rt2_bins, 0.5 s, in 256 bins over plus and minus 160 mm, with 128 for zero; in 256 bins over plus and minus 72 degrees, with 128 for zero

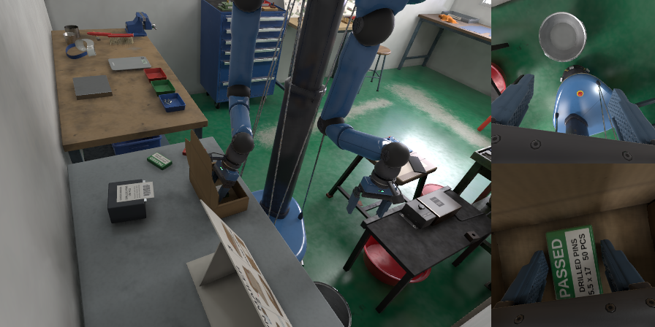R 437 -67 823, 37 -23 -90, -51 -86 0, 68. L 273 426 916, 9 0 -100, 51 -86 4, 94. Base. Camera 1079 372 1621, -69 -35 -64, -53 84 11

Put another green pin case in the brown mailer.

0 126 129 174 128 128 128 72 128 128 128 128 128 128 0 128 128 128
